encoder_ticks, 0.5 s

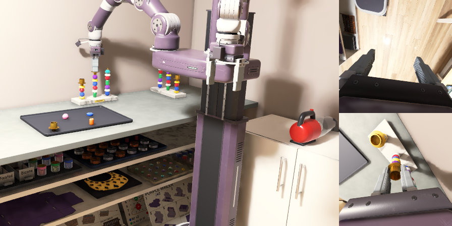R joints 85 50 17 70 0 44 123, 103 -680 180, 0 1 -100, -47 -88 -1, 27. L joints 34 7 21 115 0 37 -34, 325 364 309, 0 0 -100, 0 100 0, 94. Torso joints 872. Base. Camera 1281 1111 534, -67 -69 -26, -72 69 5
3016,2621,2237,2840,2050,2545,3446,27,2432,2133,2283,3352,2048,2473,1664,94,872,0,0,2048

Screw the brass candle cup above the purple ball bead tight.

3016,2622,2237,2839,2049,2546,3447,38,2432,2133,2283,3352,2048,2473,1664,94,872,0,0,2048
